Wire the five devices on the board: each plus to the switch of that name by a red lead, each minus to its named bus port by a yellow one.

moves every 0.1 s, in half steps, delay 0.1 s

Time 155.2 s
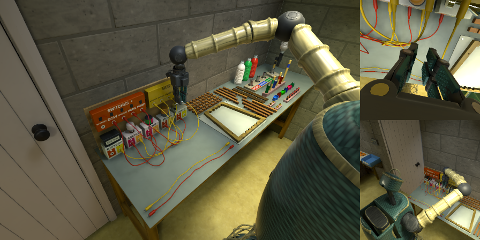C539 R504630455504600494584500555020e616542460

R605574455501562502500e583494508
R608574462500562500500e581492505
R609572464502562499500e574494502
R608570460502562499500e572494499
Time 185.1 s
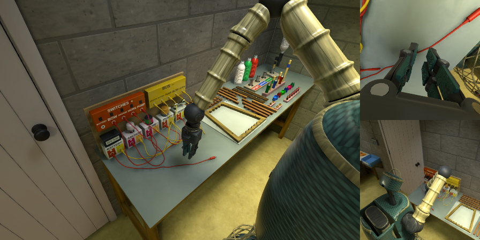C539 R517670399495600494576500435020e581515428

R595504500500556500500e460428379
R566522491500550500500e441468397
R535536495502536499500
R514538500502524499500
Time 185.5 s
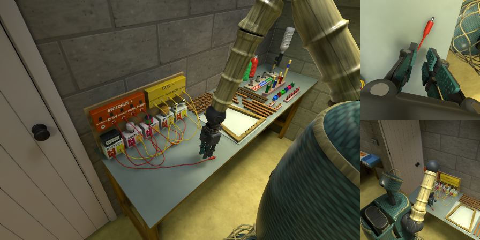C539 R535673399492600496545500411020e575500405

R506524501
hold
R500500500500500500500
hold
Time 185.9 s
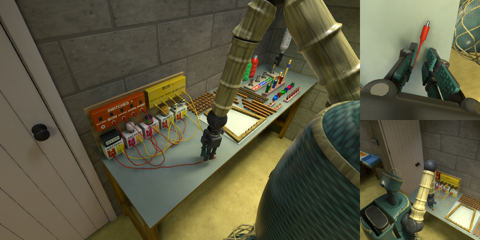C539 R536677399492600497538500407020e568502400

R499502498
R496510501500502500500
R493520505
R495526503500502500500
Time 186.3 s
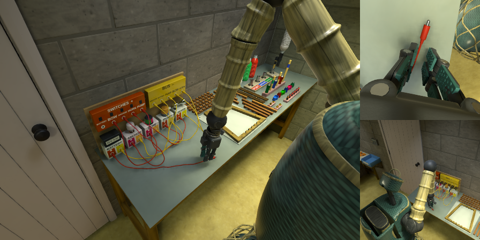C539 R536678399492600497537500407020e567503400

R498528504
R500522500
R500516500
R500510500
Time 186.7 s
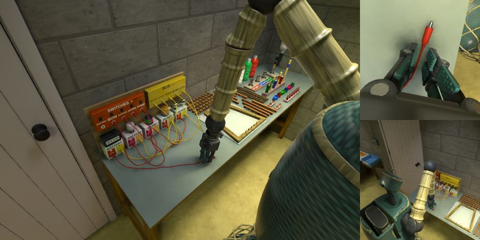C539 R535684400492600497536500407020e562508401

hold
hold
R502500499500500500480
hold
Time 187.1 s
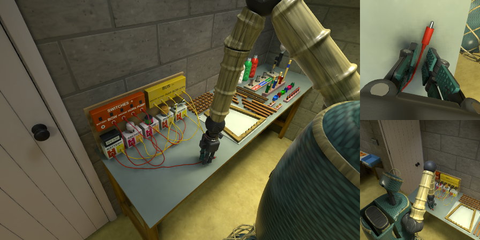C539 R535684400492600497536500407019e561509401

R500500500
hold
hold
hold
R496478498
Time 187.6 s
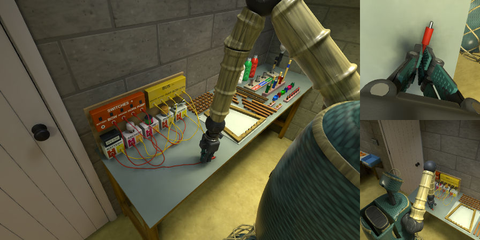C539 R535684400492600497536500407005e561509401

R488456501500498500500
R470444516500486500500e548464510
R447444529499472498500e555476530
R417446523499454498500e548492545
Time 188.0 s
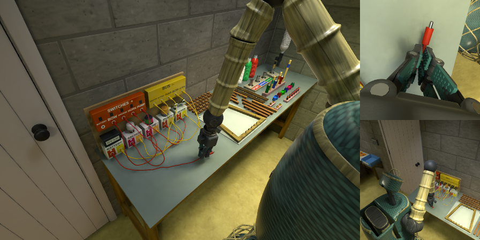C539 R531675402492600497543500410005e567503401

R391450507500440500500e532510551
R381450492500438500500
R380450481500440500500
R382450477498440501500
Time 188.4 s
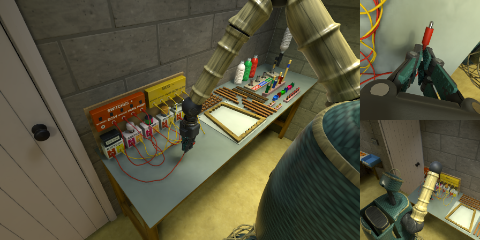C539 R508664402496600494576499436005e574504411

R382450477499440503500e487542538
R382450477499440503500e479548534
R384450476498440501500e468552524
R384450476498440501500e459554514
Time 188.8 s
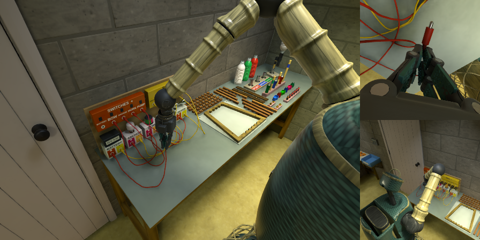C539 R483653397499600492597499476005e571513418

R382450477501440502500e450556505
R382452477501440502500e443560498
R382454480498440501500e437572497
R377460487498440501500e430580487
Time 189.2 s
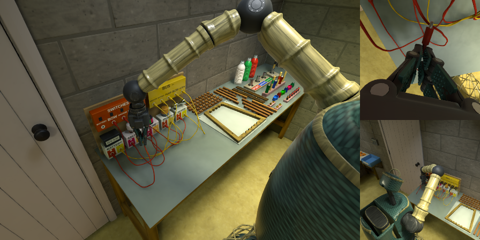C539 R457641392503600492598499521005e561525419

R378470499501442502500e425580472
R392482509501450502500e426574463
R410494514501460502500e439568464
R434500517502470503500
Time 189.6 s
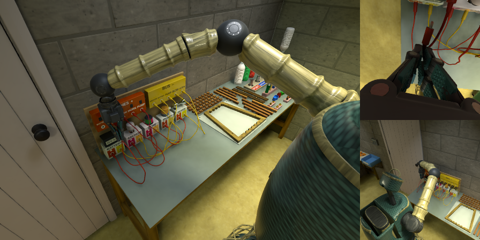C539 R433635393506599492582499558005e545542414

R456504513502480503500
R478504508
hold
R500500500
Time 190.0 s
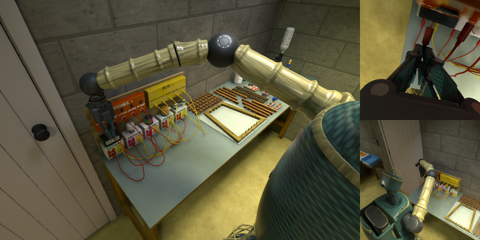C539 R425636395506600494574500567005e538551409

R500500500500500500500
R500500500
hold
R501500502
hold
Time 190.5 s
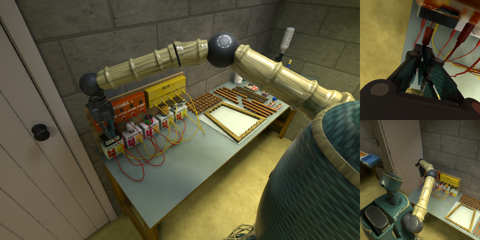C539 R425636395506600494574500567005e538551409

hold
R495498506
R489496512
R487498514
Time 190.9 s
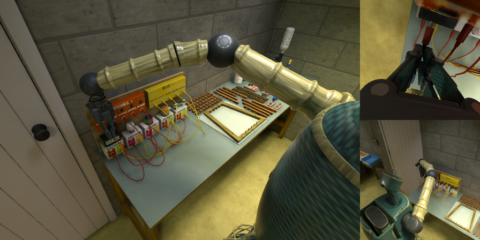C539 R424636396506600494574500567005e538551409

R487500514
R487500514
R487500514
R485500517
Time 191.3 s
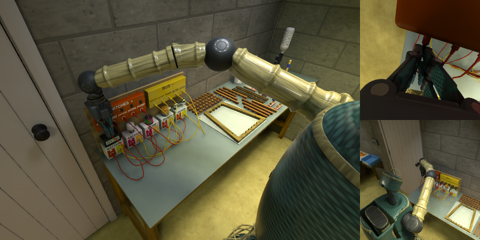C539 R422635398507600493574500567005e536554408

R483500524
R486500519
R486500519
hold
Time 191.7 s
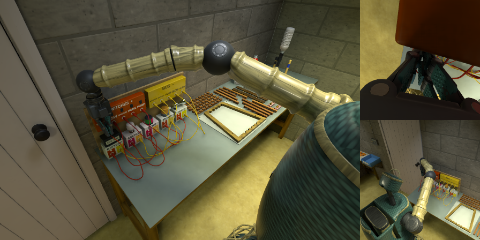C539 R421635399508599492574499567005e534557406

hold
R494500509
R500500500
R502500499
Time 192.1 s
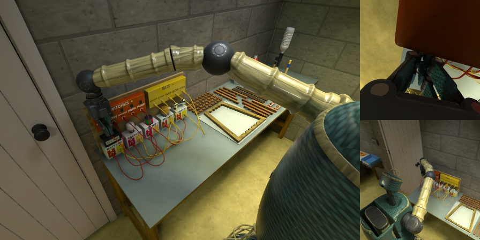C539 R421635399508599492574499567005e534556406

hold
hold
R500500500500500500514
hold
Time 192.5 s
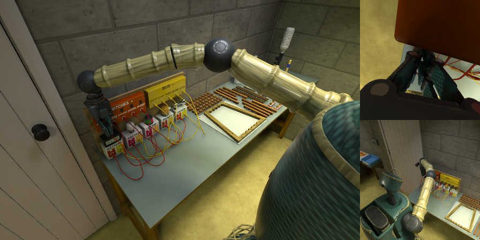C539 R421636399506600494574500567005e535555407

hold
hold
R503488493e503498505
R510472486
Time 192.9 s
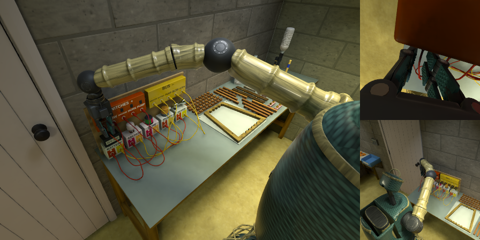C539 R421636399506600494574500568020e535555407

R529460475
R552458459501500502500
R573464447501500502540e556418525
R589474436502500503500e563418527
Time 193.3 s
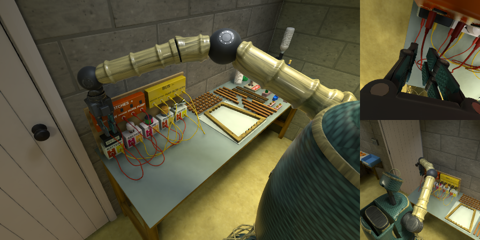C539 R427629394505600494574500567020e541545409

R599486432504500502500e566418522
R606492432503500501500e565422513
R605492430501500502500e561426507
R605494430501500502500e559432501
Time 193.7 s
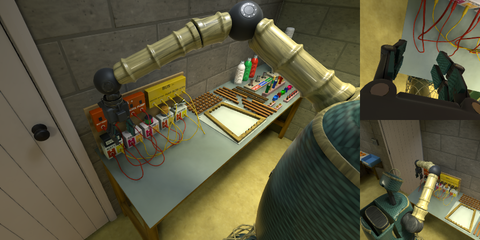C539 R447625380503600497574500567060e554527414

R598494435501500502500e550440495
R584496442503500501500e542450491
R564496456e530462491
R546500468500500500500e520476494
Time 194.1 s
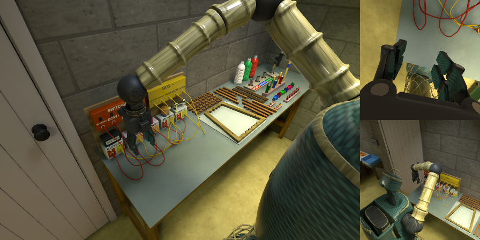C539 R468624367500600500574500567060e566513412

R526500482
R512500492
hold
R500500500
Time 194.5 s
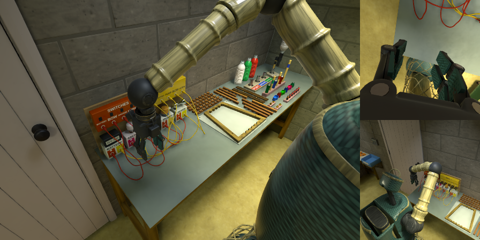C539 R475624362500600500574500567060e569510411

R500500500
hold
hold
hold
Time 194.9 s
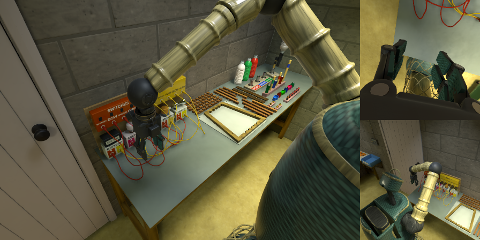C539 R475624362500600500574500567060e569510412

hold
hold
hold
hold
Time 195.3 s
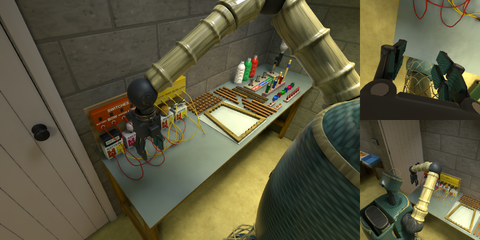C539 R475624362500600500574500567060e569510412

done
